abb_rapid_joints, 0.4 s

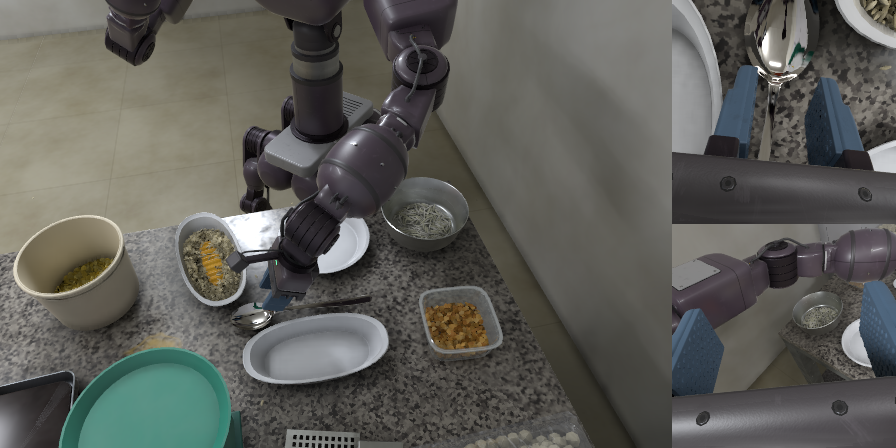R joints 64 16 -19 125 -105 62 11, 456 98 1289, -1 100 -7, 99 0 -15, 94. L joints 64 58 -58 53 -78 56 -47, 776 425 870, 33 -33 -89, -71 -70 0, 35. Torso joints 218. Camera 1116 799 1594, -55 -38 -74, -55 84 -2
T_ROB_R: MoveAbsJ [64.1,16.3,-19.5,125.2,-105.3,61.7,10.6], vmax, fine, tool0;
T_ROB_R: g_MoveTo 94.0;
T_ROB_L: MoveAbsJ [63.5,57.6,-57.9,52.7,-77.7,55.9,-47.4], vmax, fine, tool0;
T_ROB_L: g_MoveTo 34.9;
Set_torso [217.8];

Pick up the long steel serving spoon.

T_ROB_L: MoveAbsJ [62.1,58.8,-57.4,53.8,-77.2,55.4,-48.2], vmax, fine, tool0;
